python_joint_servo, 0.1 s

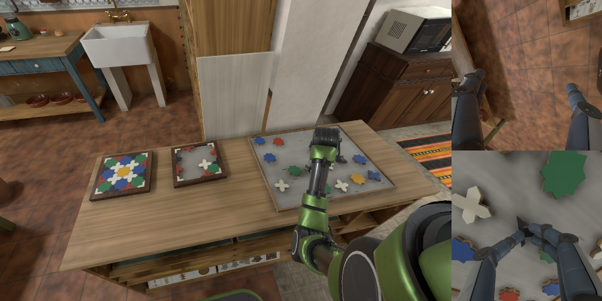R joints 28 20 105 -15 -88 -161, 535 -494 836, -1 1 -100, -62 78 2, 8, tips 0 -12 144, 12 12 147, -12 13 146. L joints 73 -20 119 0 -112 0, 166 491 650, 13 42 -90, -27 -85 -44, 126, tips 0 75 145, 12 -74 147, -12 -74 146. Torso joints 494. Base. Head -12 47. Camera 110 -17 1500, 67 -14 -73, -21 -98 0
right.servo_j([0.489, 0.351, 1.827, -0.258, -1.539, -2.808])
right.gripper.move(0.008)
right.move_thumb(0.000, -0.012, 0.144)
right.move_index(0.012, 0.012, 0.147)
right.move_middle(-0.012, 0.013, 0.146)
left.servo_j([1.269, -0.357, 2.068, -0.001, -1.951, -0.008])
left.gripper.move(0.126)
left.move_thumb(0.000, 0.075, 0.145)
left.move_index(0.012, -0.074, 0.147)
left.move_middle(-0.012, -0.074, 0.146)
torso.move(0.494)
base.move(0.000, 0.000, 0.000)
head.move(-0.210, 0.822)

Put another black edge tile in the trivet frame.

right.servo_j([0.488, 0.367, 1.842, -0.258, -1.570, -2.815])
right.gripper.move(0.000)
right.move_thumb(0.000, -0.003, 0.141)
right.move_index(0.012, 0.003, 0.143)
right.move_middle(-0.012, 0.005, 0.143)
left.move_index(0.012, -0.074, 0.146)
